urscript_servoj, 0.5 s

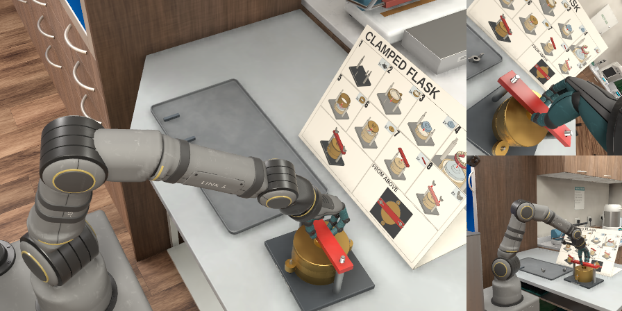R joints 67 12 47 111 4 24 -23, 497 -141 112, 1 -2 -100, 100 -7 1, 22, tips 13 22 104, 17 57 105, 4 57 105. Torso joints 529. Base. Camera 27 -698 1038, 32 62 -72, 89 -46 0
servoj([1.1706, 0.2117, 0.8284, 1.9426, 0.0781, 0.4261, -0.3966])
rq_move(184)
set_thumb([0.013, 0.022, 0.104])
set_index([0.017, 0.057, 0.105])
set_middle([0.004, 0.057, 0.105])
set_torso([0.529])
set_base([0.000, 0.000, 0.0000])

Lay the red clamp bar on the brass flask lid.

servoj([1.1624, 0.2219, 0.8213, 1.9549, 0.0683, 0.4047, -0.3932])
rq_move(228)
set_thumb([0.013, 0.021, 0.104])
set_index([0.017, 0.056, 0.105])
set_middle([0.004, 0.056, 0.105])
